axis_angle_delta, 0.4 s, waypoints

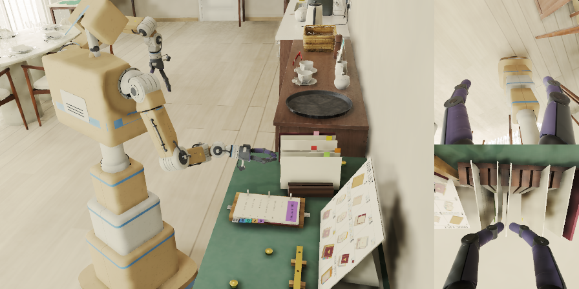R 413 -577 126, 59 -79 -15, 80 60 0, 8, tips 0 -12 146, 0 12 147. L 394 111 304, 0 0 -100, 0 -100 0, 126, tips 0 75 146, 0 -74 147. Base. Camera -790 -1430 1007, 63 61 -48, 68 -73 -6

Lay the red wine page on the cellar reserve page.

right position: 1.4 -1.8 2.5; rotation: 0.91 0.43 -0.02 3.1; gripper: 0.7; thumb: 0.0 0.0 0.0; index: 0.0 0.0 0.0
left position: 0.0 0.0 0.0
base: 0.0 0.0 0.0
